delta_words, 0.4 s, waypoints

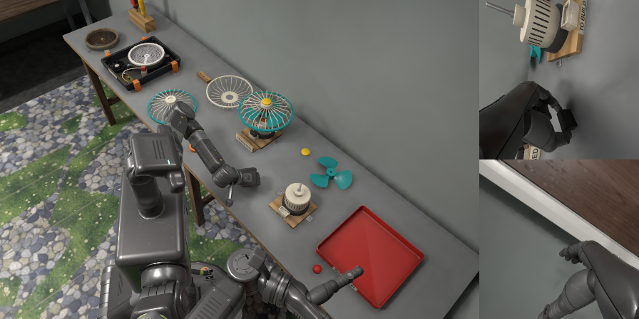R 224 620 161, 98 -12 16, 16 -2 -99, 96, tips 15 -12 123, 21 106 124, 4 106 125, -13 107 122, -28 104 102. L 55 1271 832, -2 87 50, -100 0 -3, 20, tips 15 -23 125, 15 -71 126, 6 -43 74, -10 -40 66, -21 -39 60. Base. Camera 1298, 1 80 60, 100 -1 0

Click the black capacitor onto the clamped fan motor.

R away 1 tipaway 0t500500500 L right 0 ccw 1 close 18t504459483i506539482m500500497r500500496l501500497 B500500500
